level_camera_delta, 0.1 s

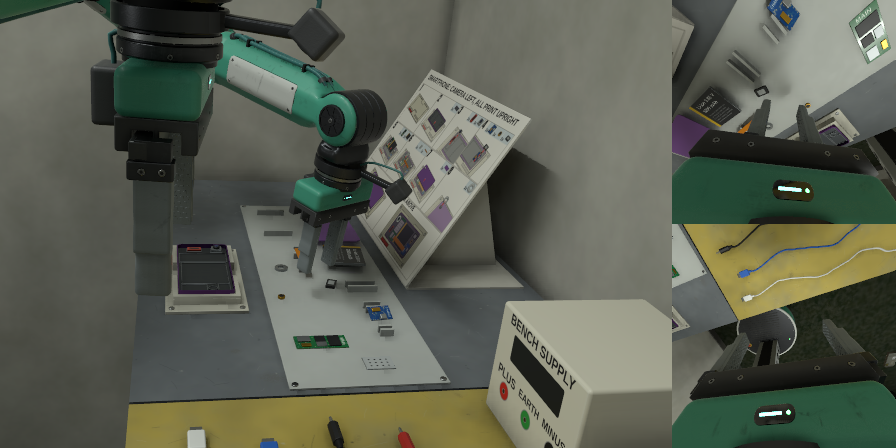R -96 188 452, 0 100 0, 8 0 -100, 110. L 12 398 924, -13 99 7, -66 -3 -75, 39. Base. Camera 451, 3 35 94, 100 -10 0

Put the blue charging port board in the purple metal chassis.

R500500500500500500500 L546502475503533504500 B500500500
